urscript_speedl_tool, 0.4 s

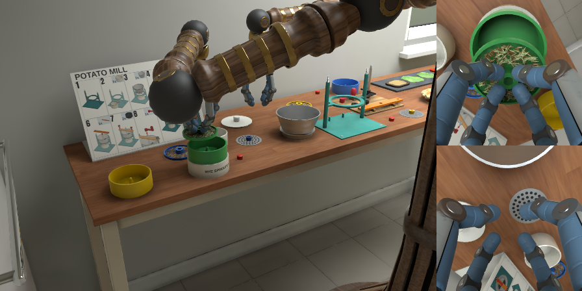R 126 498 1458, -1 100 -1, -73 -1 -69, 42, tips 0 -30 179, 32 0 179, 0 31 179, -31 0 179. L -79 489 1202, -1 100 0, 58 1 -81, 21, tips 0 19 178, 21 -1 178, -1 -22 179, -20 -1 179. Base. Camera 642, -2 42 91, 100 4 0

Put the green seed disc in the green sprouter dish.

speedl(in_tool([-0.016, -0.068, 0.003, 0.00, 0.00, 0.00]), a=5) # right
rq_move(204) # right
set_thumb([0.000, -0.001, 0.000]) # right
set_index([0.000, 0.000, 0.000]) # right
set_middle([0.000, -0.001, 0.000]) # right
set_ring([0.000, 0.000, 0.000]) # right
speedl(in_tool([0.029, 0.023, 0.029, 0.00, 0.00, 0.00]), a=5) # left
rq_move(247) # left
set_thumb([-0.003, -0.003, -0.002]) # left
set_index([0.002, 0.001, 0.002]) # left
set_middle([0.000, 0.000, 0.000]) # left
set_ring([0.000, 0.000, 0.000]) # left
set_base([0.000, 0.000, 0.000])
